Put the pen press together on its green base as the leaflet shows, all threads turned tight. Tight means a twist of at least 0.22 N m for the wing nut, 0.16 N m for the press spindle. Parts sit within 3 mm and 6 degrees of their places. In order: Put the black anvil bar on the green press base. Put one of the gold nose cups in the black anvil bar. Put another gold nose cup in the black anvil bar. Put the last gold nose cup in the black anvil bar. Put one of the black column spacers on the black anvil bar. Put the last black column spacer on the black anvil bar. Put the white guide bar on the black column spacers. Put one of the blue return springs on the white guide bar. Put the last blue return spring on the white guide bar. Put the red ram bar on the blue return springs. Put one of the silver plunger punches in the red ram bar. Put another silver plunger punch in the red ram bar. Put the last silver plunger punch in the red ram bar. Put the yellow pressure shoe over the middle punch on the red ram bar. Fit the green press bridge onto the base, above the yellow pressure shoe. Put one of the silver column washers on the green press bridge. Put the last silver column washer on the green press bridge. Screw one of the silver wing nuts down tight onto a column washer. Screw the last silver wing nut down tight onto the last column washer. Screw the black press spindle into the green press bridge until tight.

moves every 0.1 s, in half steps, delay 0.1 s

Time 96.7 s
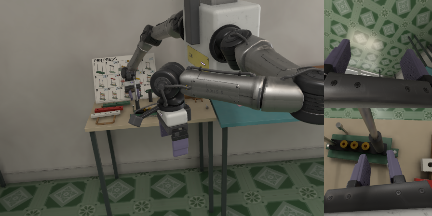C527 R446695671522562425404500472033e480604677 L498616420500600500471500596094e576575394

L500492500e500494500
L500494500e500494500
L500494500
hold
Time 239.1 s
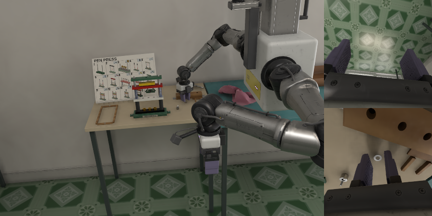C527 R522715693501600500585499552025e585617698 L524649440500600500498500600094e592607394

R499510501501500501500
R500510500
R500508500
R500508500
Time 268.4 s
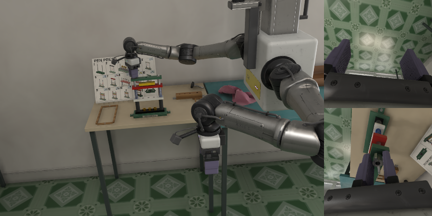C527 R449656661500600499454501589025e528631665 L524649440500600500498500600094e592607394

hold
hold
R500500500500492500500
R500500500500452500500
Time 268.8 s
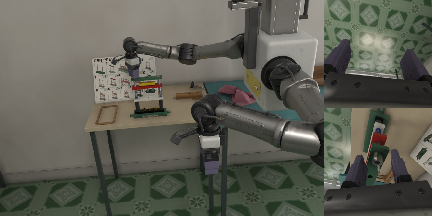C527 R449656661501600499453501588046e528631665 L524649440500600500498500600094e592607394

R500500500500408500500
R500498500499388502500
R500498500499384502500
R500500500499382501500
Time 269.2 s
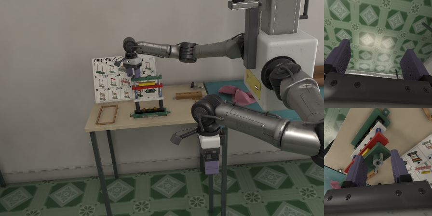C527 R449656661501600499409501542046e528628666 L524649440500600500498500600094e592607394

R500500500500382500500
R500500500500384500500
R500500500499384502500
R500500500499384501500
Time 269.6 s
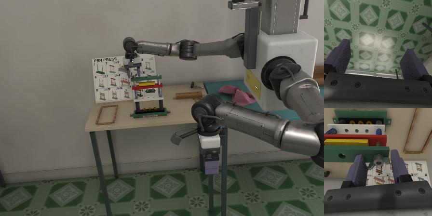C527 R449656661501600500409501458046e529626667 L524649440500600500498500600094e592607394

R500500500499384501500
R500500500499384502500
R500500500500382500500
R500500500500382500500
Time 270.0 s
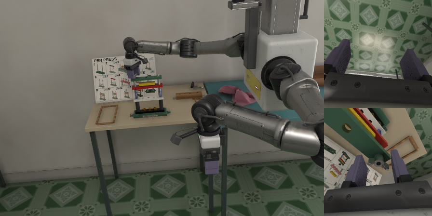C527 R449656661500600499472499404046e529624668 L524649440500600500498500600094e592607394

R500500500500384500500
R499500501499384501500
R499498501497382500500
R500500500499382499500
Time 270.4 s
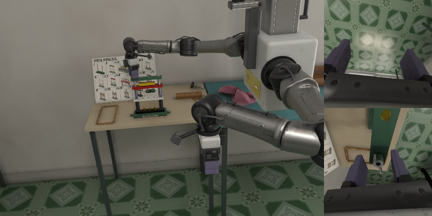C527 R449656661500600499554499416046e529622669 L524649440500600500498500600094e592607394

R500500500500384500500e500498500
R500500500499384502500
R500500500499384501500
R500498500499384501500
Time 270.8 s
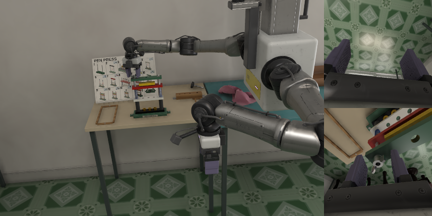C527 R449656661501600499597499475046e529621669 L524649440500600500498500600094e592607394

R500500500500390500460
R500500500500430500460
R500500500500474500460
hold
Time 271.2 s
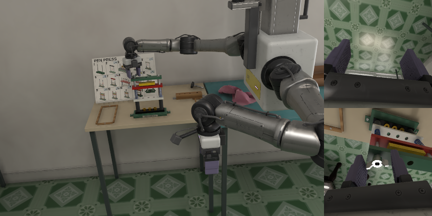C527 R449656661500600500588500547041e530620670 L524649440500600500498500600094e592607394

R503500500500500500462
hold
hold
hold
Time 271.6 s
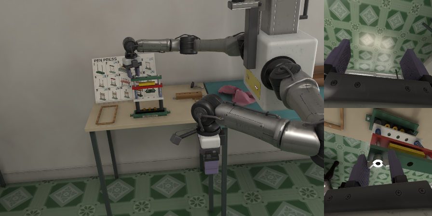C527 R449656661500600500588500548037e530620670 L524649440500600500498500600094e592607394

R503500500500550497500
R503500500500596497500
R501500501501616499500
R502500501501618498500
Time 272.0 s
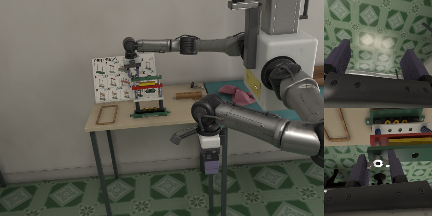C527 R449656661500600499600500495037e530621669 L524649440500600500498500600094e592607394

R502500501501618498500
R502500501501618498500
R501500501500616497500
R501500501500618497500
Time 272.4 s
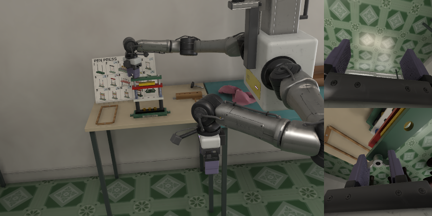C527 R449656661500600500569500428037e530622669 L524649440500600500498500600094e592607394

R501500501501618499500e497514495
R501500501501616499500
R501500501500616500500
R500500503501618499500
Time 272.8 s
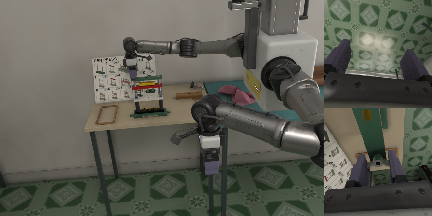C527 R449656661500600499480499402037e529624668 L524649440500600500498500600094e592607394

R500500503501618499500
R500500503501616499500
R500500503501616499500
R502500504501618499500
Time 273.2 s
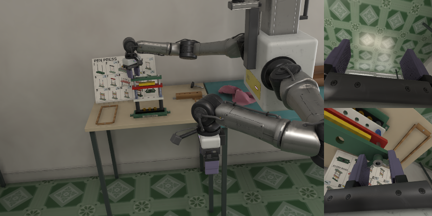C527 R449656661500600499413500451037e529626667 L524649440500600500498500600094e592607394

R502500504501618499500
R502500504501618499500
R502500504501616499500
R502500504500616497500
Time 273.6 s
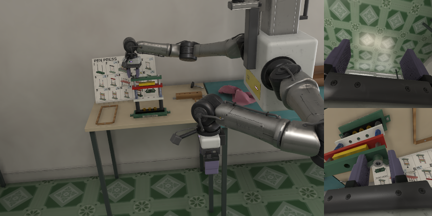C527 R449656661499600499406500533037e529628667 L524649440500600500498500600094e592607394

R503500503501618496500e495516488
R503500503501610496510
R503500503500570497509
hold
